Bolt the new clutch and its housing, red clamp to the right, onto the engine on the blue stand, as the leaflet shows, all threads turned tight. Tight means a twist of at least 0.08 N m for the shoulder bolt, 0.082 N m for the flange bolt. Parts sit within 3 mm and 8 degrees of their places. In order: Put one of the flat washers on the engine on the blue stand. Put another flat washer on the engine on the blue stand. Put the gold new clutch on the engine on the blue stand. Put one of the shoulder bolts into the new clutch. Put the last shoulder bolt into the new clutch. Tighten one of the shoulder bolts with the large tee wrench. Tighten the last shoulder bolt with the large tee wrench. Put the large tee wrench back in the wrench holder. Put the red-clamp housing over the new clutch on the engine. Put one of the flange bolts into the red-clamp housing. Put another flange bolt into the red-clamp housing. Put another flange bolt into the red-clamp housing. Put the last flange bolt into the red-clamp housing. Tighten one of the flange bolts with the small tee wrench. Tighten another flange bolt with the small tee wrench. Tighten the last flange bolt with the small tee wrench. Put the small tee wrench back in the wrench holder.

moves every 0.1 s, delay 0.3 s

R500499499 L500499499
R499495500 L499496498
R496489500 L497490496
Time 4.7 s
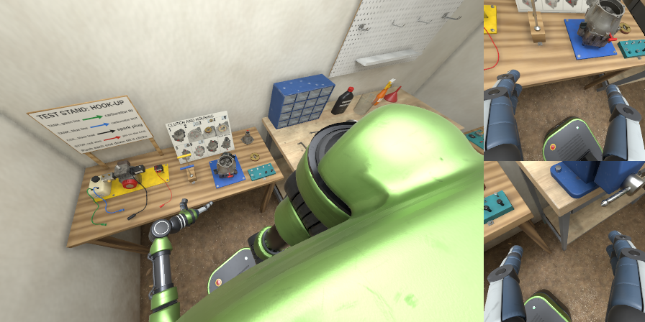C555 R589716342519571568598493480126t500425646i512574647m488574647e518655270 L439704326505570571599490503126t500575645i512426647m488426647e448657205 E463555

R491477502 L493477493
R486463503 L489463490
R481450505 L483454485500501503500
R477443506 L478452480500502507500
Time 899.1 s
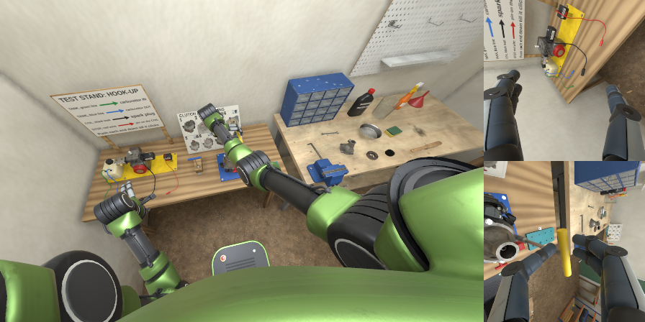C558 R492672402575561526558420518025t500479645i512521646m488520646e509620319 L383671310453565560539576449126t500575645i512426647m488426647e451655222 E488558

R491484495500498500500
R493477495500496500500
R496471496500494499500
R499471494500487499500
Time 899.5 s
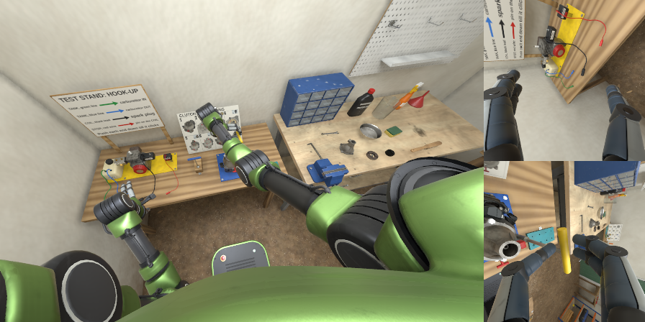C558 R490670401575561526558420518025t500478645i512521646m488520646e507620318 L383671310453565560539576449126t500575645i512426647m488426647e451655222 E488558

R501476493500478498500
R503485489500465498500
R505492487500454499500
R508498484501444499500
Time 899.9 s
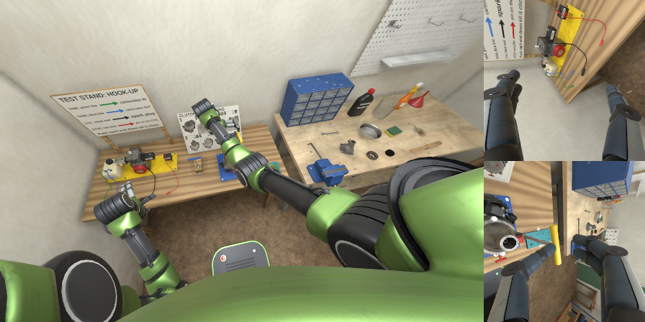C558 R488662400573560532556420522025t500478645i512521646m488520646e508622316 L383671310453565560539576449126t500575645i512426647m488426647e451655222 E488558

R511499484501438499500
R514500485501435499500
R515499488501434499500
R517500491501434499500
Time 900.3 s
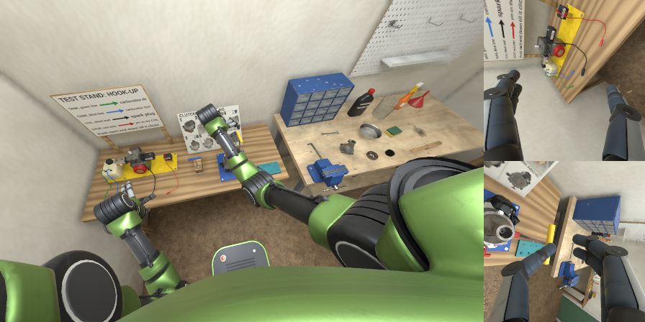C558 R489659398550560562538420546025t500478645i512521646m488520646e516636304 L383671310453565560539576449126t500575645i512426647m488426647e452655222 E488558

R517500494501434499500
R518499497501434500500
R517499500501433500500
R517499504501433500500
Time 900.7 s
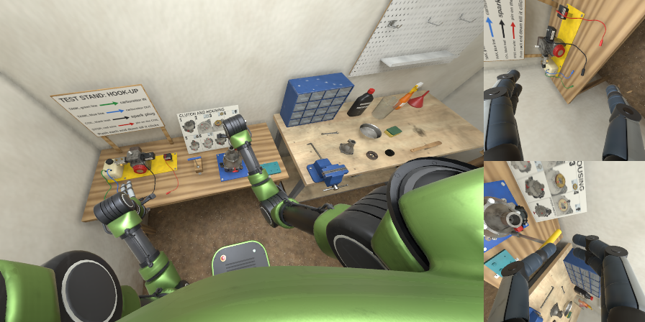C558 R491659395493559580496419559025t500478645i512521646m488520646e532648291 L383671311453565560539576449126t500575645i512426647m488426647e451655223 E488558

R516499507500433500500
R515499510500434500500
R513499511500436500500
R510503510501445500500
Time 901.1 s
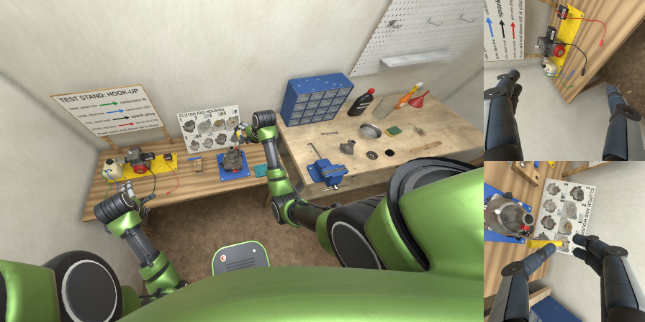C558 R496659394438559553456419538025t500478645i512521646m488520646e540648295 L383671311453565560539576449126t500575645i512426647m488426647e451655223 E488558

R506508507501456500500
R503514504501471499500
R502519501501483499500
R500521499501491499500
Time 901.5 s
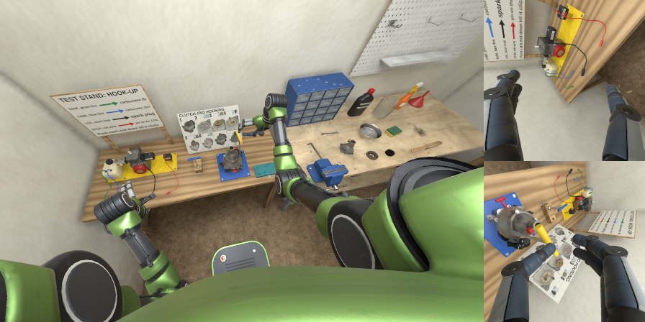C558 R499659397419558497442419498025t500478645i512521646m488520646e543636315 L383671310453565560539576449126t500575645i512426647m488426647e451655222 E488558

R498521499501495500500
R495518498
R492514497500499500500
R491510496
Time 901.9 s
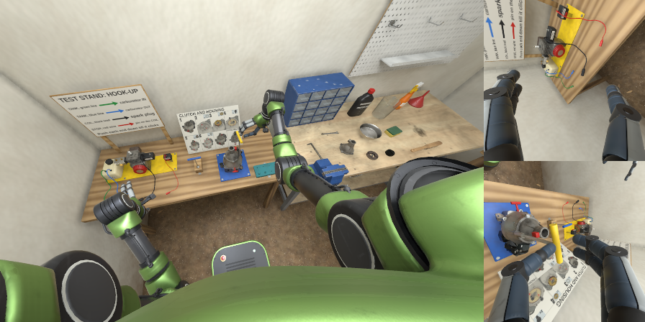C558 R500665397423558475444419482025t500478645i512521646m488520646e543630322 L383671310453565560539576449126t500575645i512426647m488426647e451655222 E488558

R492507496
R495504497
hold
hold
